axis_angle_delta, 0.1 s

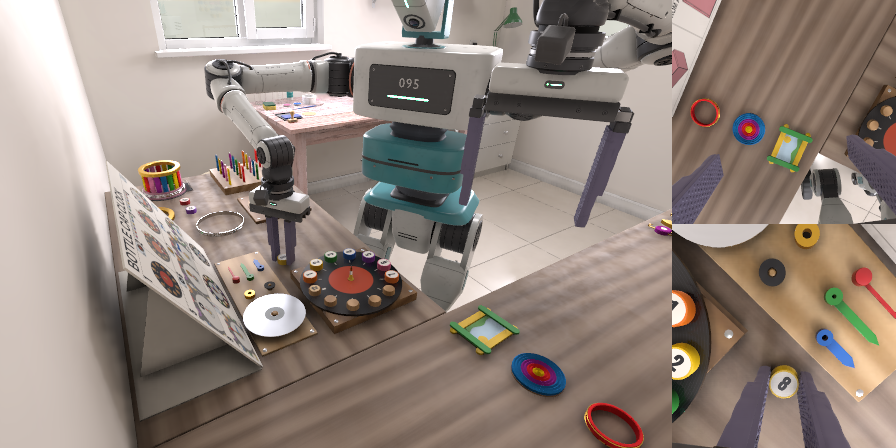R 432 -170 19, 0 0 -100, 11 -99 0, 29. L 520 300 316, 0 0 -100, 9 -100 0, 128. Base. Camera 1030 315 537, -76 -43 -49, -50 87 1

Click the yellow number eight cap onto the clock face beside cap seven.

right position: 0.0 1.0 3.2; rotation: 0.00 0.00 -1.00 0.5; gripper: 1.8
left position: 0.0 0.0 0.0
base: 0.0 0.0 0.0
